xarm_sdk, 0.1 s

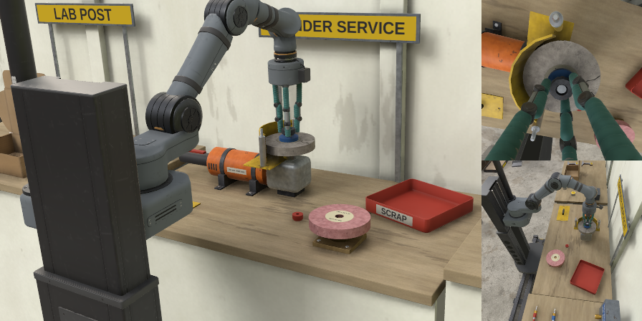R 650 -40 197, 0 0 -100, 83 -56 0, 38. Camera -927 -972 753, 77 54 -33, 55 -83 -6
arm.set_servo_cartesian([650.0, -39.6, 197.2, 180.0, -0.2, 56.1])
arm.set_gripper_position(250)

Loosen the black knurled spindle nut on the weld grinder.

arm.set_servo_cartesian([650.0, -39.5, 197.0, 180.0, -0.2, 83.6])
arm.set_gripper_position(214)
